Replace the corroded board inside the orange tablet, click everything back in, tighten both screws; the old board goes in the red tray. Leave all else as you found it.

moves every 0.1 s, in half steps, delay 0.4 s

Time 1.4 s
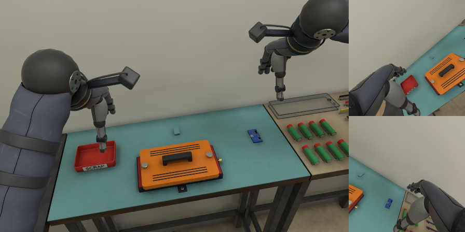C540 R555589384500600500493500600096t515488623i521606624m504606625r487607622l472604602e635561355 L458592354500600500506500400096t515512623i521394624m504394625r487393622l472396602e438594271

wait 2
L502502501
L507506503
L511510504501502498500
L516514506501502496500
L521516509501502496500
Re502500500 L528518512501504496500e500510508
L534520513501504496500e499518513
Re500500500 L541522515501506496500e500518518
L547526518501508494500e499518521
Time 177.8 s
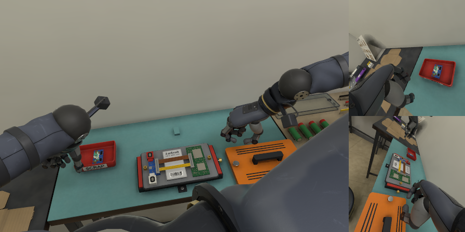C540 R538634376500600500402500522007t518531606i518563608m506543574r490540566l479539560e638560370 L427625356500600500587500450034t515478624i523428625m506429625r490460566l479461559e408561275

Rt497484498i506511498m502536506
Rt498494498i503504499m502517500
hold
hold
R502500500500502500500t500502501i500499500m500500499
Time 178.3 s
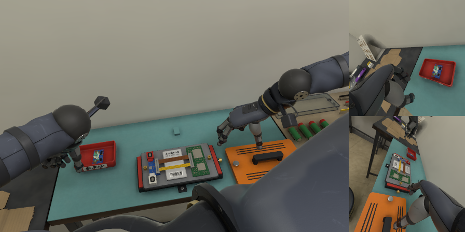C540 R538634376500600500402500522093t517491624i521603625m505595626r490540566l479539560e638560370 L426625356500600500587500450034t515478624i523428625m506429625r490460566l479461559e408561275

R506500499500516500500t500514501i500491501m500491499
R512500497500530500500t500517501i500486501m500488500
R517502494500538500500i500487500m500487500
R521502493500540500500t500512500i500488500m500487500
R523502494500540500500t500514500i500488500m500488500e513514487
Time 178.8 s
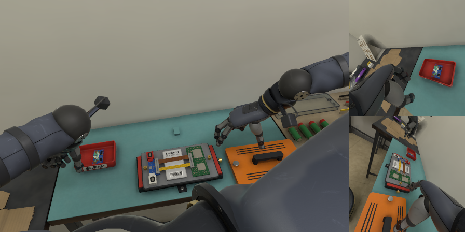C540 R539634376500600500403500523096t515489623i523604625m506605625r490540566l479539560e638560370 L426625356500600500587500450034t515478624i523428625m506429625r490460566l479461559e408561275

R525502494500538500500t500513500i500488500m500488500e511512487
R527502492500538500500t500511500i500488500m500488500e511512487
R529502491500538500500t500502500i500495500m500489500
R529502491500538500500t500502500i500495500m500495500
R529502491500538498500t500502500m500497500
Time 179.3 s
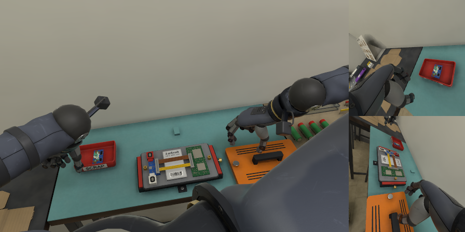C540 R544634375500600500417500555054t515514624i523582625m506584625r490540566l479539560e642565366 L426625356500600500587500450034t515478624i523428625m506429625r490460566l479461559e408561275

R527502494500538498500r500500499
R525502494500538500500r500500499
R523502493500538500500t500504500i500497500m500498500
R521502493500538498500t500510498i500494499m500495499r500501498l500500498
R517502494500538498500t499500500i501500500m500500501r500500501l501500500e480516511
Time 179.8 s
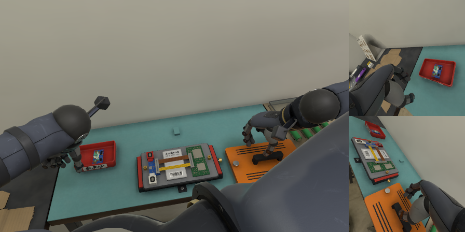C540 R551635373500600500438500579037t515520624i523573625m506573625r490540566l479539560e645568363 L426625356500600500587500450034t515478624i523428625m506429625r490460566l479461559e408561275

R515504494500538498500t500497500m500502500r500500501l500500501e477516514
R510504498502538500500l500500501
R506506499500536500500i500501500m500501500
R502504500500522498500
R502502500500508498500
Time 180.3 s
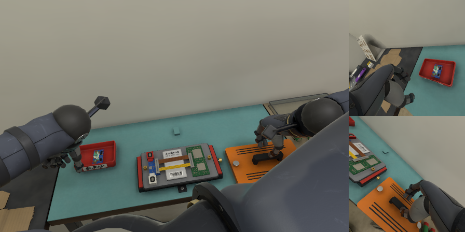C540 R557635371500600500473500596028t515526624i524569625m506570625r490540565l479539559e643573363 L427625356500600500587500450034t515478624i523428625m506429625r490460566l479461559e408561275

R500500500
hold
hold
R500514500
R500526498
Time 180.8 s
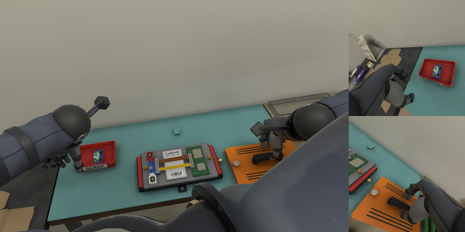C540 R558636371500600500494500600033t515523624i524571625m506572625r490540566l479539560e638577365 L426625356500600500587500450034t515478624i523428625m506429625r490460566l479461559e408561275

R500530498
R500526500
R500520500
R500512498
R500506500
hold
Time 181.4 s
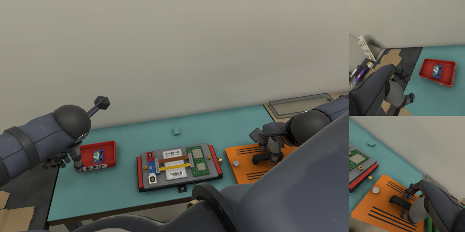C540 R558641371500600500494500600033t515523624i524571625m506572625r490540566l479539560e638579365 L426625356500600500587500450034t515478624i523428625m506429625r490460566l479461559e408561275

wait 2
Rt500504500i500496500m500495500
hold
Rt500504500i500495500m500495500
Rt500503500i500495500m500495500
Rt500503500i500495500m500495500
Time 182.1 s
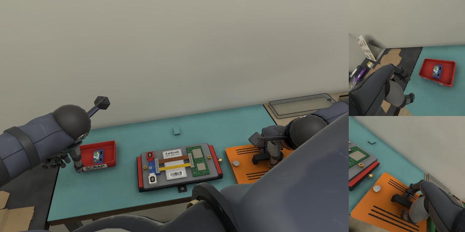C540 R558644371500600500494500600033t515523624i524571625m506572625r490540566l479539560e637581364 L426625356500600500587500450034t515478624i523428625m506429625r490460566l479461559e408561275

Rt500503500i500495500m500495500
Rt500503500i500495500m500495500
Rt500503500i500495500m500495500
Rt500504500i500495500m500494500
Rt500499500i500495500m500499499
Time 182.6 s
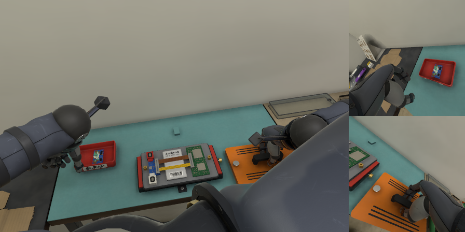C540 R558644371500600500494500600020t515528624i524563625m506563625r490540566l479539560e637581364 L426625356500600500587500450034t515478624i523428625m506429625r490460566l479461559e408561275

Rt500504499i499498499m500497498
Rt501515495i498494497m499493496r500500498l500500498
Rt502525491i497490496m499489495r500500497l501500497
Rt503526490i498489495m499488494r500500497
Ri498488495r500500497l501501497
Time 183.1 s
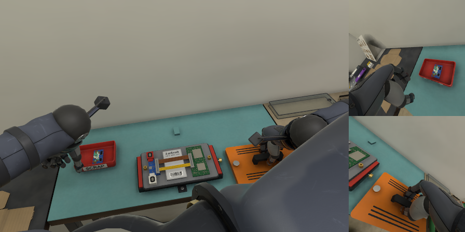C540 R558644371500600500494500600012t515530625i524557626m506558626r490540566l479539560e637580364 L426625356500600500587500450034t515478624i523428625m506429625r490460566l479461559e408561275

Ri498487495m499489495r500500497
Rr500500497l500500498
Rm500489495r500500497l500500498
hold
R500496500r500501497l500501498
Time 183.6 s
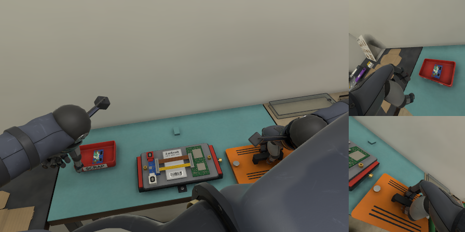C540 R558644371500600500494500600006t515534623i524556625m506556624r490540562l479539556e637581364 L426625356500600500587500450034t515478624i523428625m506429625r490460566l479461559e408561275

R500494500
R500494500
R500494500i497488495r499501499l500501499
hold
hold
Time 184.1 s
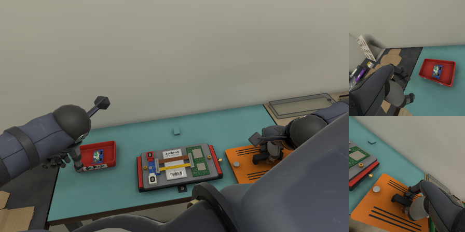C540 R558644371500600500494500600006t515534623i524556625m507555625r490540559l479540553e637580364 L426625356500600500587500450034t515478624i523428625m506429625r490460566l479461559e408561275

Rr500502499l500500499
hold
R500484498
R498456499e496480511
R477442499
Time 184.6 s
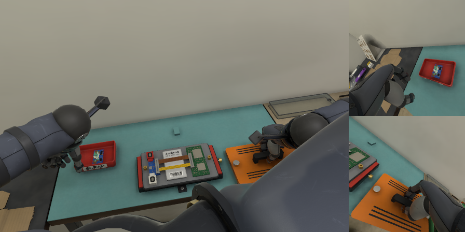C540 R558643371500600500494500600006t515534623i523556625m507555625r490542557l478542551e638580364 L426625356500600500587500450034t515478624i523428625m506429625r490460566l479461559e408561275

R446448498
R419466499m499492496
R407484499
R405496500e392522530
R407500497e394516523
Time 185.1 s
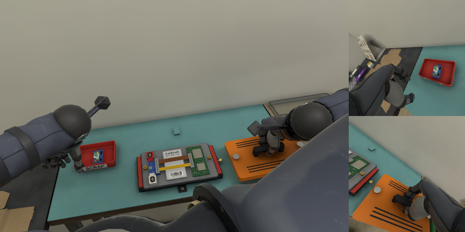C540 R555634371500600500494500600005t515534623i523555624m507554624r490543556l478542551e636578366 L427625356500600500587500450034t515478624i523428625m506429625r490460566l479461559e408561275

R407500497e398516514
R407498497e401516507
R407498497e404510502
R405498498e405506498
R405498498e410504493
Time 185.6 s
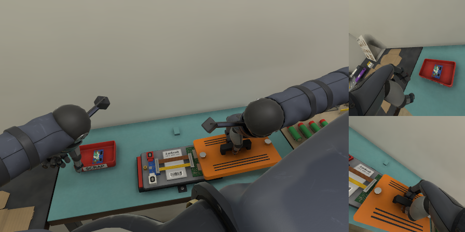C540 R530631370500600500494500600005t514534623i523555624m506553624r490543556l478542551e610583375 L426625356500600500587500450034t515478624i523428625m506429625r490460566l479461559e408561275

R407500497e413502488
R419508499500502502500e424502485
R440522500
R465524500
R487512499
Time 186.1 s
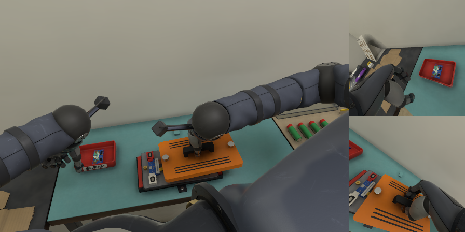C540 R505631370501600500494500600005t514534623i523555624m506553624r490543556l478542551e584586375 L426625356500600500587500450034t515478624i523428625m506429625r490460566l479461559e408561275

hold
hold
hold
hold
R496500501498502500500
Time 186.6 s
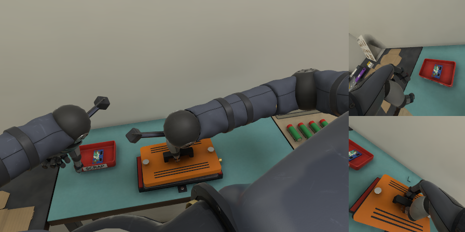C540 R494635369500600500495500600005t514534623i523555624m506553624r490543556l478542551e571587372 L426625356500600500587500450034t515478624i523428625m506429625r490460566l479461559e408561275

R494502499497504503500
hold
R498500500t504524490i499490496m499493497
hold
hold
hold
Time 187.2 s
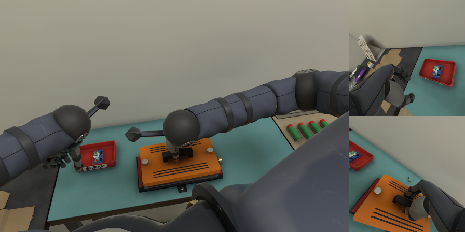C540 R493635369499600498496502600005t514534623i523555624m506553624r490543556l478542551e571588371 L426625356500600500587500450034t515478624i523428625m506429625r490460566l479461559e408561275

R502500500500502500500
R502504500500504500500
R502508500
R500508500
R500508500
